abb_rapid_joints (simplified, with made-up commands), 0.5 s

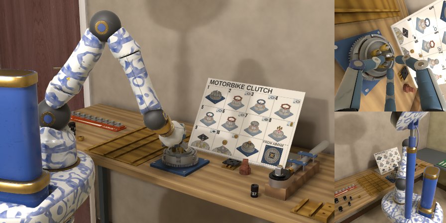R joints 80 26 -1 132 93 51 -92, 315 -378 93, 80 -15 -59, 11 -92 38, 28, tips 0 -22 147, 19 11 146, -20 11 147. Torso joints 537. Base. Camera -1280 -765 693, 92 25 -28, 26 -96 0
MoveAbsJ [80.2,26.1,-1.5,132.3,93.1,50.7,-91.8], v10, fine, tool0;
g_MoveTo 28.0;
Set_thumb [0.0,-21.9,146.6];
Set_index [18.6,10.5,146.2];
Set_middle [-19.6,11.4,147.1];
Set_torso [537.3];
Set_base [0.0,0.0,0.0];

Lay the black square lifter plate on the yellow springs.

MoveAbsJ [80.1,25.1,-1.7,132.3,92.2,50.8,-90.4], v20, fine, tool0;
g_MoveTo 28.3;
Set_thumb [0.0,-22.0,146.6];
Set_index [19.0,10.7,146.3];
Set_middle [-18.6,11.4,146.1];
